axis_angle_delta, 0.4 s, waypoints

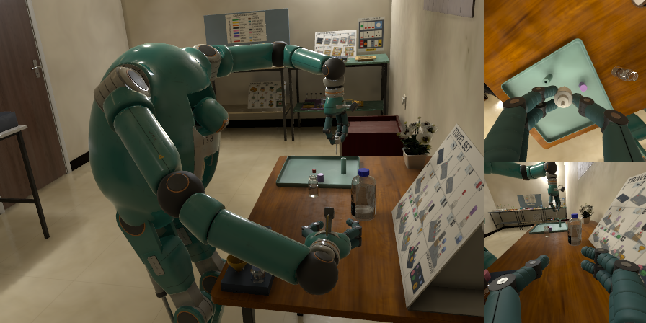R 524 -243 113, 1 99 -15, 100 -1 0, 48, tips 0 -33 145, 12 32 147, -12 32 146. L 465 301 149, 1 0 -100, -49 -87 -1, 18, tips 0 17 145, 12 -19 147, -12 -17 146. Base. Camera 627 -1092 587, -32 88 -34, 95 31 -8

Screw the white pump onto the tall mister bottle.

right position: 0.0 0.0 0.0; gripper: 4.9; thumb: 0.0 0.0 0.0; index: 0.0 0.1 0.0; middle: 0.0 0.1 0.0
left position: -6.7 -15.1 -0.7; rotation: -0.04 0.02 1.00 19.1; gripper: 0.3; thumb: 0.0 -1.8 -0.8; index: 0.0 1.6 -0.6; middle: 0.0 1.3 -0.5
base: 0.0 0.0 0.0
